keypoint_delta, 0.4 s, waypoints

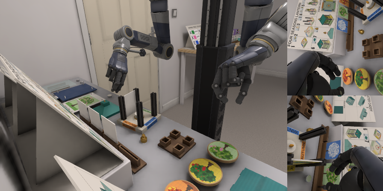R -135 266 664, -43 89 -16, 29 -3 -96, 22, tips 15 28 125, 24 65 126, 6 66 126, -10 40 63, -22 39 58. L 221 218 419, -14 88 -45, 99 8 -15, 22, tips 15 -28 124, 23 -65 125, 6 -65 125, -10 -40 66, -21 -39 60. Base. Camera 1204, -3 42 91, 100 6 0

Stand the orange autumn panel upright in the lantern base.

R439505456520501563475502553t500501500i500500500m500500500r500500503l501500501 L500500500495500500504501499t500500501i500500500m500500500r500500500l500500500 B500500500
